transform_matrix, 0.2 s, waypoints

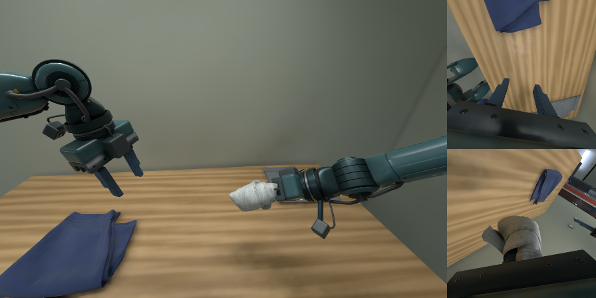R 440 -115 1044, 41 73 -54, -50 68 54, 3. L 434 180 1115, 10 -15 -98, 90 -41 15, 50. Base. Head -5 28. Camera 120 -7 1350, 88 -7 -46, -8 -100 0
right matrix: -0.766 -0.497 0.409 0.440 -0.048 0.678 0.733 -0.115 -0.642 0.542 -0.543 1.044; gripper: 0.003
left matrix: 0.424 0.901 0.095 0.434 0.901 -0.408 -0.150 0.180 -0.096 0.149 -0.984 1.115; gripper: 0.050
base: 0.000 0.000 0.000
head: -0.080 0.482

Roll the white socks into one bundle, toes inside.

right matrix: -0.766 -0.497 0.408 0.440 -0.048 0.677 0.734 -0.116 -0.641 0.543 -0.542 1.044; gripper: 0.001
left matrix: 0.424 0.901 0.095 0.434 0.901 -0.408 -0.150 0.180 -0.096 0.149 -0.984 1.116
base: 0.000 0.003 0.000
